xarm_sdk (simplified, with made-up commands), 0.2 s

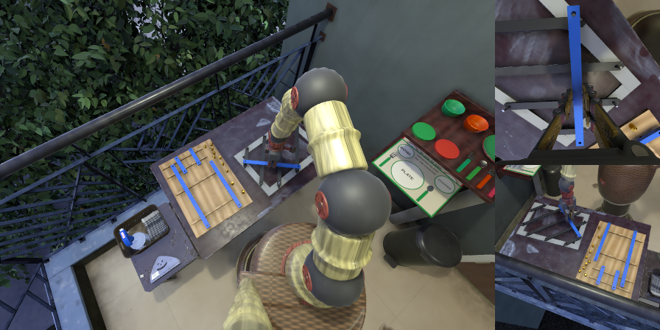R 532 119 686, 0 0 -100, -100 1 0, 20. Base. Camera 40 200 1682, 42 4 -90, 10 -99 0
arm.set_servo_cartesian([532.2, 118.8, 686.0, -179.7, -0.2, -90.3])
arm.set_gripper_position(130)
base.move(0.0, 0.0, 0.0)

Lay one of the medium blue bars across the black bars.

arm.set_servo_cartesian([532.1, 118.4, 681.3, -179.7, -0.1, -90.3])
arm.set_gripper_position(83)
base.move(0.1, -0.1, 0.0)
